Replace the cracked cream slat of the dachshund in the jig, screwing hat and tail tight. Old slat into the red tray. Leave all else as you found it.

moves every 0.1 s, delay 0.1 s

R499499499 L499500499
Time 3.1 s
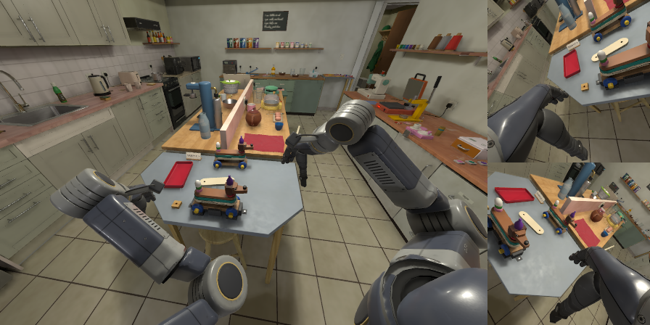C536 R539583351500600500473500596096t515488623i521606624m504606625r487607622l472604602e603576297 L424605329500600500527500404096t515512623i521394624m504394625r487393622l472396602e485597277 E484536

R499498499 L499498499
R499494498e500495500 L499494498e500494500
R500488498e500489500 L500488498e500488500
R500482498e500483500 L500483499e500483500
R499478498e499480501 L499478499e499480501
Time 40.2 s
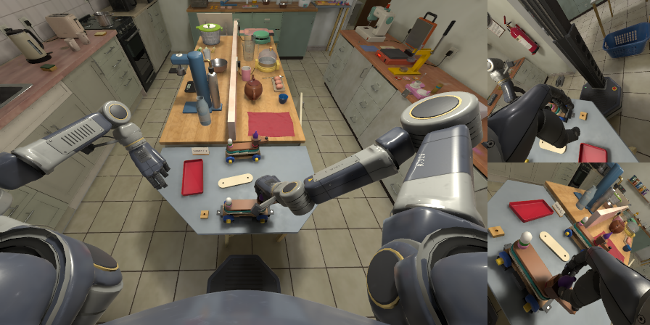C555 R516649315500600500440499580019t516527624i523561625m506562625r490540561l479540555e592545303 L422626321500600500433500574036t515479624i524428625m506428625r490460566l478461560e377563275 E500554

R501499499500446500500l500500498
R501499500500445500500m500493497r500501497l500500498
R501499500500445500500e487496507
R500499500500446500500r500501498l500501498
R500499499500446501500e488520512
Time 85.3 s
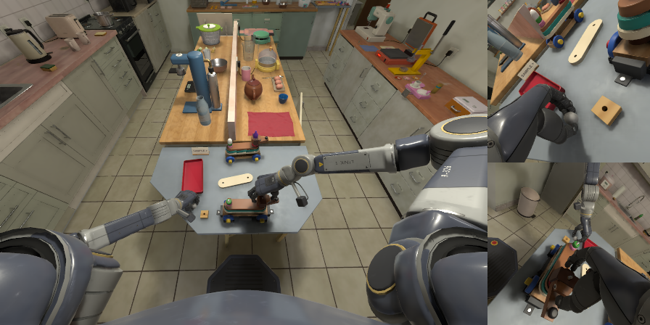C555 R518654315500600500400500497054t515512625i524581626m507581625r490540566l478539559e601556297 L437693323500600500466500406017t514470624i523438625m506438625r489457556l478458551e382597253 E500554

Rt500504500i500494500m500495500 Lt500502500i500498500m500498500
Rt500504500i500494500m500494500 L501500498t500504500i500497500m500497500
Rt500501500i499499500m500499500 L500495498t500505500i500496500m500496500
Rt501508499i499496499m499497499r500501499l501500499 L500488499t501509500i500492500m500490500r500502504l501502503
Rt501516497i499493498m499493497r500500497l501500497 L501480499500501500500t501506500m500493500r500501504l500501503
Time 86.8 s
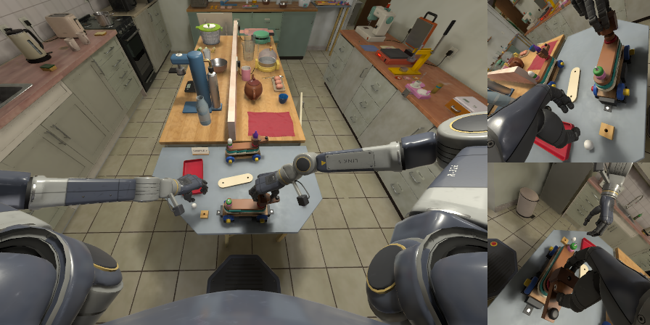C555 R518648315500600500400500497045t515516624i524576625m507576625r490541558l479540553e603551296 L456655319500600500425500433036t515479624i524428625m506428625r490460566l478461559e382552284 E500554

R501478498r499501499 L552490491500517500500
R506479498 L549496491500517499500
R514482497 L543502493500517499500
R529495495499501500500m499489497r500501499l500501499 L527513495500512500500
R541509492 L511521497500506500500
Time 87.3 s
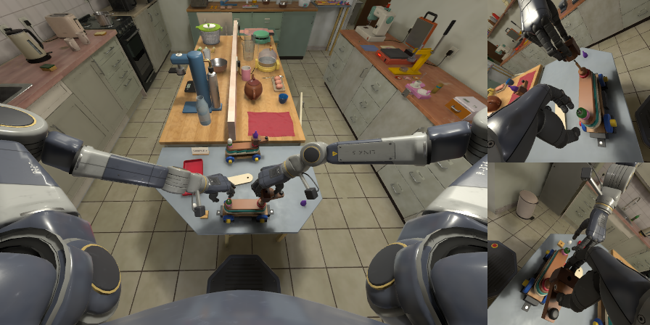C555 R523638314500600500400500497045t515516624i524576625m507576625r490542557l478541551e608545288 L481653315500600500408500461036t515479624i524428625m506428625r490460566l478461559e400551303 E500554

R545520491 L502520498
R542528492 L499515498
R533538493500501500500 L498508499
R524546495e507538486
R517550497e501541493
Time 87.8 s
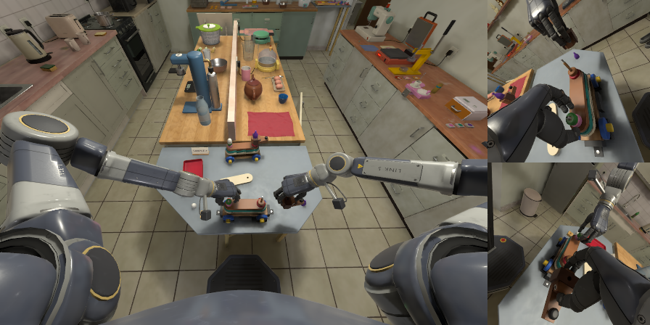C555 R544654310499600500400499499045t515516624i524576625m506576625r490542556l478542551e618560273 L482661315500600500407500464036t515479624i524428625m506428625r490460566l478461559e399558303 E500554

R510551498e496540498
R505550498e492539501
R502546498501501499500e490538500
R500537499e491530499
R500527499
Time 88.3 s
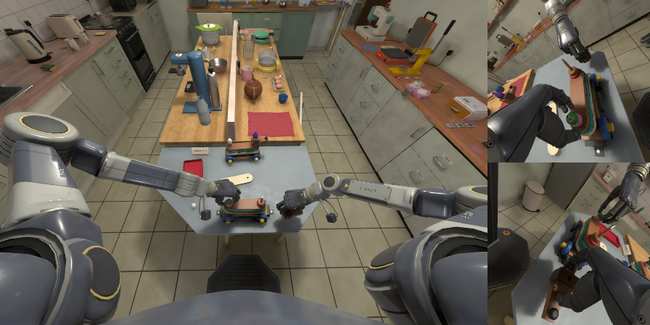C555 R548681310500600500400500500045t515516624i524576625m506576625r490542556l478542551e615581271 L482661315500600500407500463036t515479624i524428625m506428625r490460566l478461559e399558303 E500554

R500518499500500500500
R499510499
R499504499
hold
hold
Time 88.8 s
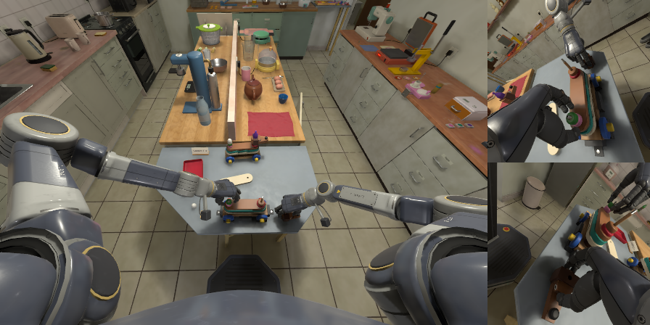C555 R548688310500600500400500500045t515516624i524576625m506576625r490542556l478542551e613585272 L482661315500600500407500463036t515479624i524428625m506428625r490460566l478461559e399558303 E500554

hold
hold
hold
L501499500
hold
hold
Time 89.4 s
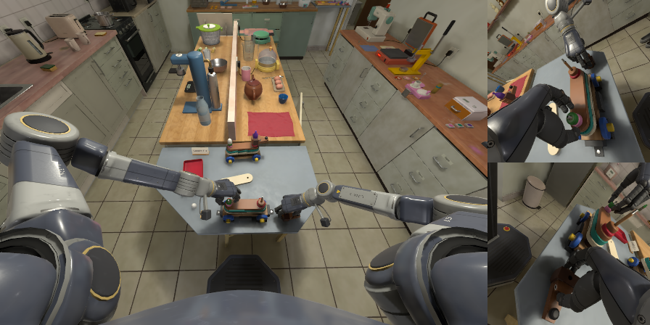C555 R548688310500600500400500500045t515516624i524576625m506576625r490542556l478542551e613585272 L483661315500600500407500463036t515479624i524428625m506428625r490460566l478461559e400558303 E500554

hold
Rt500510499i499494500m500494499 Lt500496500i500504500m500505500
Rt500501500i500499500m500499500
Rt500499500i500501500m500501500 Lt500496500i500504500m500505500
R500499500t500497500i500503500m500503500 Lt500496500i500504500m500505500
R500494500t500497500i500504500m500504500 Li500504500m500505500
R500487499t500496500i500505500m500505500r500499502l500499501 Lt500497500i500504500m500505500
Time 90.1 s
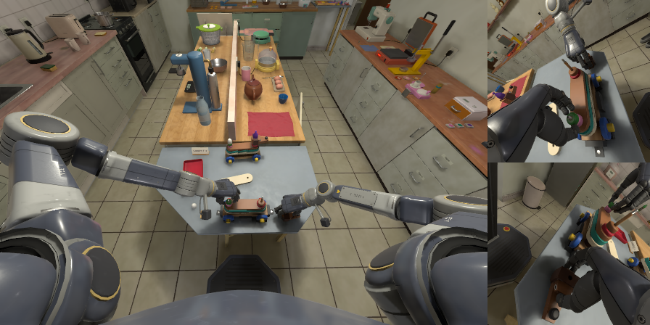C555 R548688310500600500400500500050t515514624i524579626m506579626r490542556l478542551e613585272 L483661315500600500407500463025t515474624i524434625m506435626r490460566l478461559e400558303 E500554

R500479499r500497503l501497503 Lt500496500i500504500m500506500
R500471499r500499506l500499504 Lt500499500i500504500m500505500
R499461499500501501500r500499504l501499503 Lt500501500i500504500m500501499
R498453499500502501500r500500503l501499506 L499499498t500496499i500501500m500502499
R496448500r500500502 L499495498t500489497i499502499m500504498r500500498l501500499
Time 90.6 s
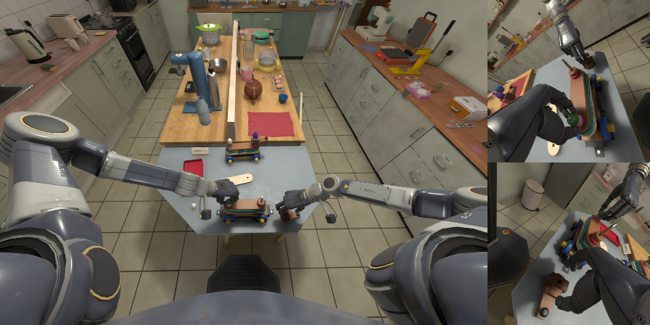C555 R548672310499600500400499501058t515510624i524583626m506583625r490540561l478540555e618570271 L483661315500600500407500463020t515474625i524439625m506439625r490460566l478461559e399558303 E500554

R493446500500501501500r500500502e506462497 L499490499t501485496i499503498m500506497r500500497l501500497
R487448500500502502500t500501500r500500502e503467498 L500485499t501490498m500505498
R480452502r500500502 L499481499m499506498r500500497l501500497
R468463504500502501500r500500502 L494481502t500491498i499505499r500500497
R457475505500502501500 L487484507t500490498l500500498
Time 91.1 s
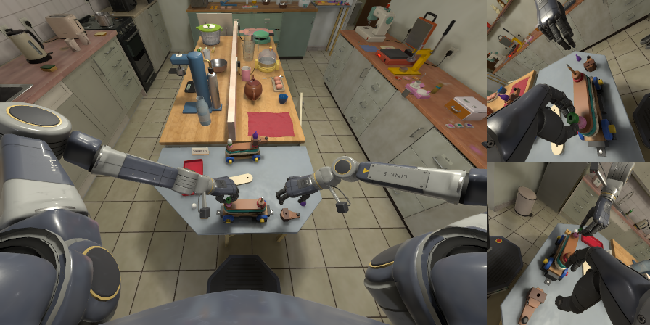C555 R541645311498600500400498504057t515511624i524583626m506583625r490540565l479539559e617551275 L482654315500600500407500463018t516471624i524438625m506440625r490460562l479461556e400549303 E500554

R450490506500502502500 L476494515r500499497l500500498
R451503507e471501542 L467505522
R464513505500501501500 L466514522r500499497l500499498
R479520501500501501500 L469517520e499505500
R491524499 L473525517e491520498
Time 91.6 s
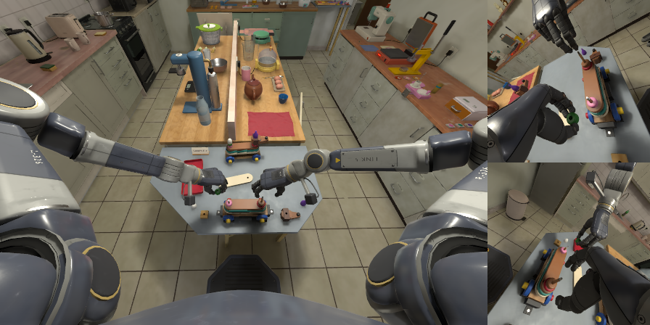C555 R519644314496600500400496507057t515511624i524583626m506583625r490540566l479539559e605550293 L468655325500600500407500463017t516471624i523438625m506440625r490459558l478460553e401541301 E500554

R497525498 L477535513r500499498l500499499e489536498
R500526499 L483542510t499489497e492543499
R500527499 L488546507r500499499l500499499
R500523499 L493545504t500488496m500506497r500499499
R501517499 L497542502t500486496i499506498m500507497
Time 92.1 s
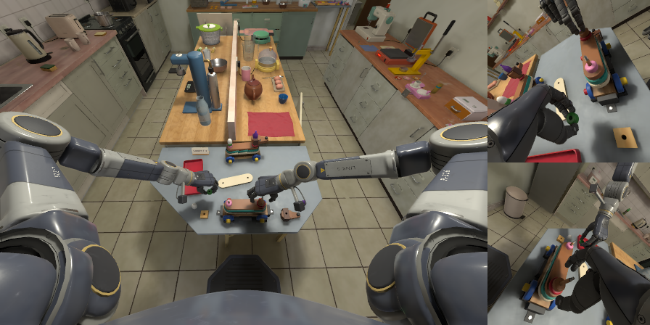C555 R517659314495600500400495507057t515511624i524583626m506583625r490540566l479539559e603562296 L458677332500600500407500463017t515471624i523438625m506440626r490458556l478459551e397564301 E500554

R501510499 L499534500
L500526499
L501517499
L501511499
L500505499
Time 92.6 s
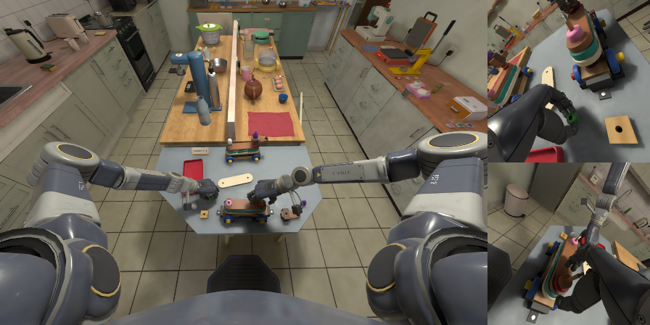C555 R517663314495600500400495507057t515511624i524583626m506583625r490540566l479539559e602564295 L457692332500600500407500464017t515471624i523438625m506440625r490457556l478459551e399577300 E500554

hold
L500500499
hold
Ri500499500m500499500 Lt500487496
Rt500505500i500495500m500495500 Lt500494499i500503500m500503499
Lt500501500i500499500m500499500
Rt500505500i500495500m500495500 Lt500502500i500498500m500498500
